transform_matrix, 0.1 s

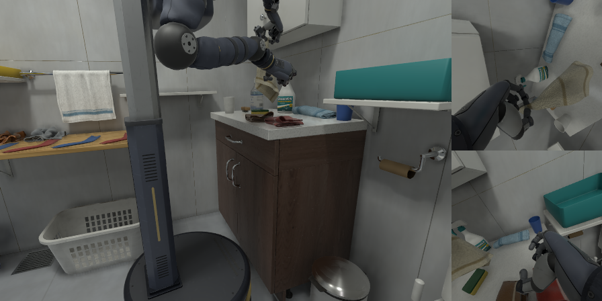R 408 -48 1033, 40 74 -54, 88 -47 0, 29, tips 16 16 107, 16 77 108, 7 43 74, -10 41 66, -22 39 60. L 491 164 1219, -15 73 -67, -95 8 30, 0, tips 18 -38 107, 22 -54 107, 6 -45 63, -10 -43 56, -22 -42 51. Base. Camera -162 -812 1000, 38 89 -26, 91 -41 -3
right matrix: 0.256 0.880 0.400 0.408 0.478 -0.475 0.739 -0.048 0.840 0.002 -0.542 1.033; gripper: 0.029; thumb: 0.016 0.016 0.107; index: 0.016 0.077 0.108; middle: 0.007 0.043 0.074; ring: -0.010 0.041 0.066; little: -0.022 0.039 0.060
left matrix: -0.275 -0.950 -0.149 0.491 -0.683 0.084 0.726 0.164 -0.677 0.301 -0.671 1.219; gripper: 0.000; thumb: 0.018 -0.038 0.107; index: 0.022 -0.054 0.107; middle: 0.006 -0.045 0.063; ring: -0.010 -0.043 0.056; little: -0.022 -0.042 0.051
base: 0.000 0.000 0.000

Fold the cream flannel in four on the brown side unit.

right matrix: 0.257 0.869 0.422 0.411 0.460 -0.494 0.737 -0.039 0.850 0.004 -0.527 1.034; little: -0.021 0.039 0.060
left matrix: -0.286 -0.948 -0.141 0.491 -0.653 0.085 0.753 0.165 -0.701 0.307 -0.643 1.219; thumb: 0.018 -0.048 0.101; index: 0.021 -0.046 0.103; little: -0.021 -0.041 0.051
